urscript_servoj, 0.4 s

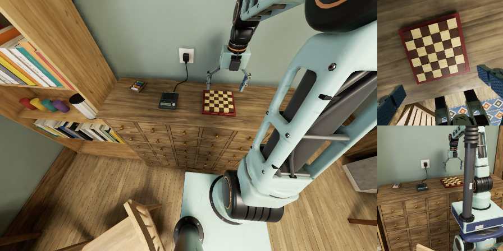R joints -2 13 1 103 -1 64 3, 471 20 140, 0 0 -100, 1 -100 0, 138. Torso joints 424. Base. Head 6 57. Camera -11 142 547, 54 5 -84, 10 -100 0
servoj([-0.0276, 0.2205, 0.0225, 1.8047, -0.0099, 1.1172, 0.0483])
rq_move(0)
set_torso([0.424])
set_base([0.000, 0.000, 0.0000])
set_head([0.0992, 0.9979])

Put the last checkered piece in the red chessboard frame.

halt
